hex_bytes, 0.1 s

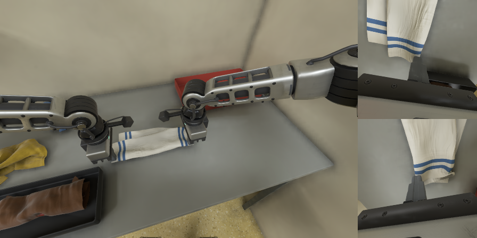R 42 454 297, 0 100 0, -26 0 97, 0. L -217 454 235, 0 100 0, 26 0 -97, 0. Base. Head 0 49. Camera 487, 0 75 66, 100 0 0

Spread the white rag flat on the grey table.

8077F684A800800800FFF801801850800800800FF4800800800800800
